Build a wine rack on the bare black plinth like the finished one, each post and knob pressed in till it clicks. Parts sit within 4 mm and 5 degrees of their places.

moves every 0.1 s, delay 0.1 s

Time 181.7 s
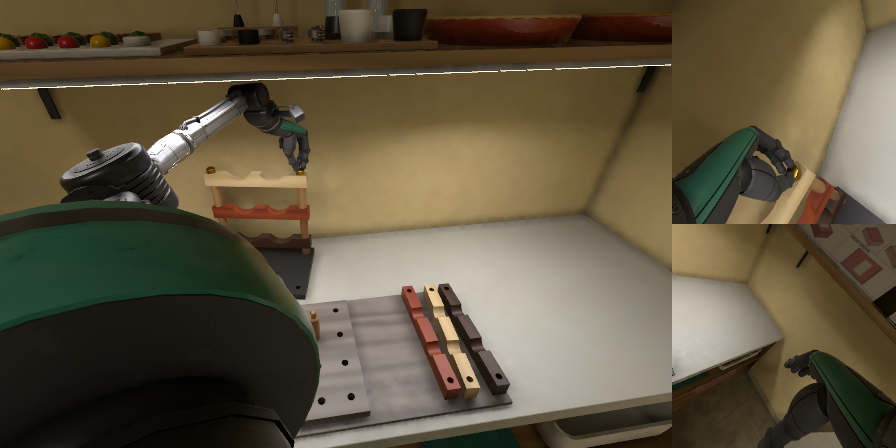C534 R607550269499600500583500556096t515488623i521606624m504606625r487607622l472604602e603555193 L473581437504600508451509413003t515461624i524443626m506444624r490459562l479461556e434546335 E556533

L500497499502500499500l500499499
L499491499505500497500m500503499r500500499
L498492499t501496499l500499499
Lt500505501i501498500m500497501r500500502l500500502
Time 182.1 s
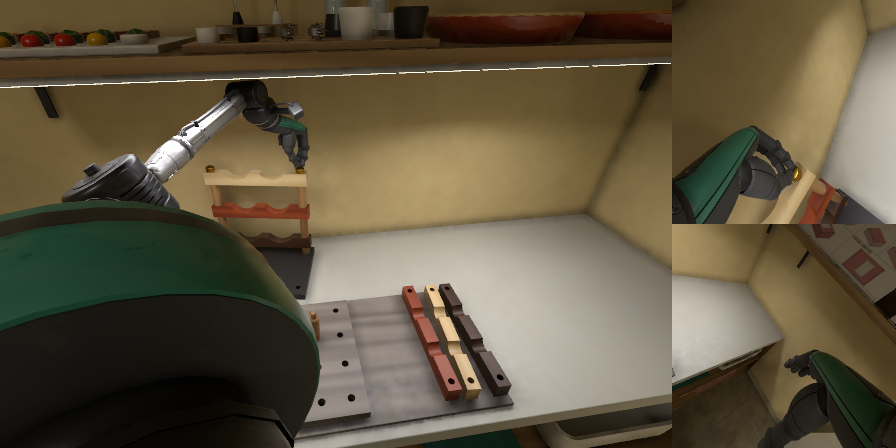C534 R608550269499600500583500557096t515488623i521606624m504606625r487607622l472604602e603555192 L473578436506599511451513414000t515457623i523446625m506446624r490459561l479460555e433551332 E556533

hold
Lm500498501
Li500499501r500500502l500500502
Lt500501501
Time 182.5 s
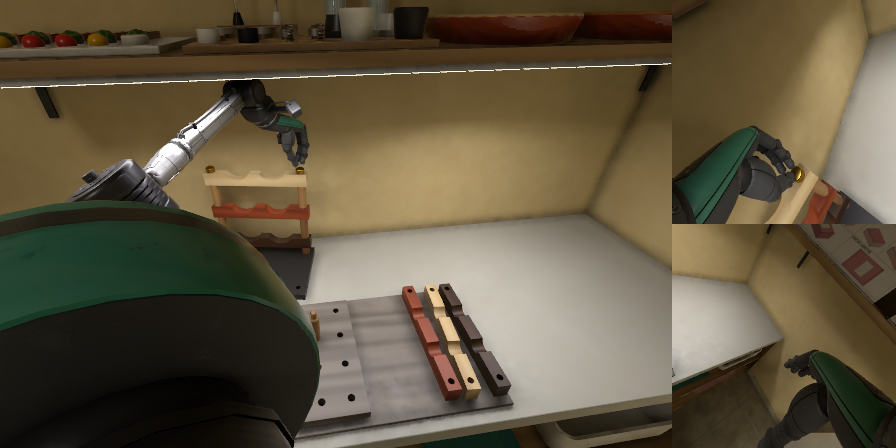C534 R607550269499600500582500557096t515488623i521606624m504606625r487607622l472604602e603555192 L473578436506599511451513414003t515462624i524444625m506444625r490459563l479460557e433551333 E556533

L502500494t500507500i500493500m500494500r500500502
L505499484t500512500i500488500m500488500l500501501
L509499472t500515500i500485500m500485500r500501501
L512498461500499500500r500501501
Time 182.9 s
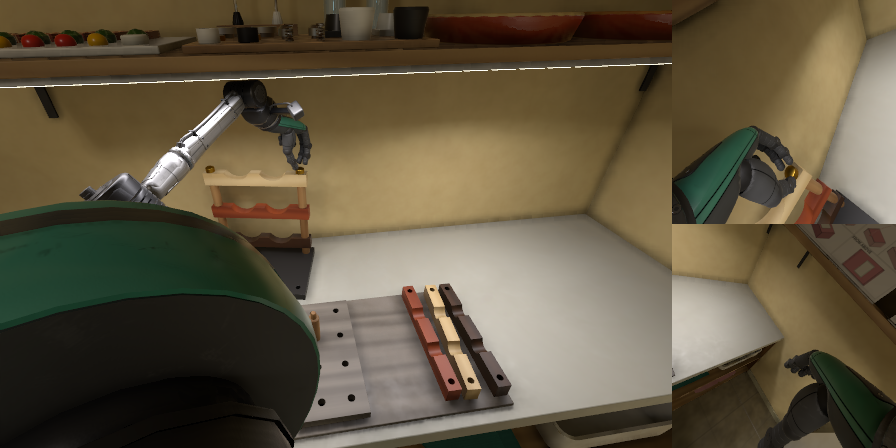C534 R607550269499600500583500557096t515488623i521606624m504606625r487607622l472604602e603555192 L475578431506599511451513414020t515470624i524435625m506435625r490459565l478460559e432555331 E556533

L514499454
L515502450500500500500e489530477
L515509451
L513519453
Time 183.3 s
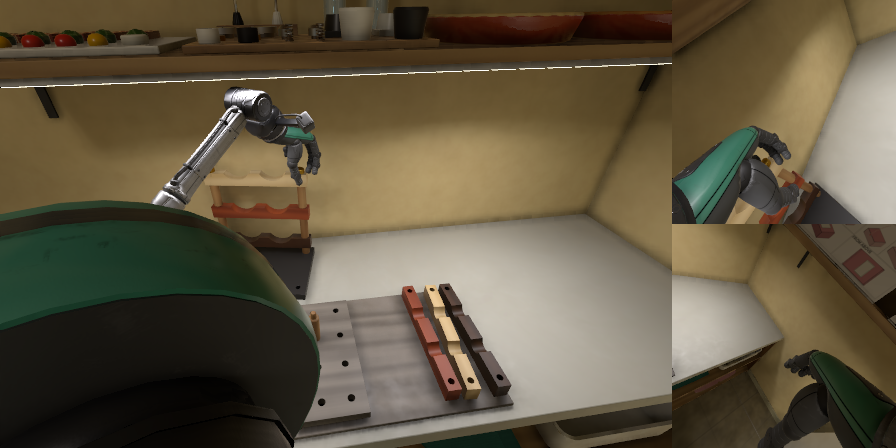C534 R608550269499600500583500556096t515488623i521606624m504606625r487607622l472604602e603555192 L482578412507599512452514414036t515478624i524428626m506428625r490460566l478461559e428570322 E556533

L512526456499500500500
L512530457
L512532457
L511532458e492518466
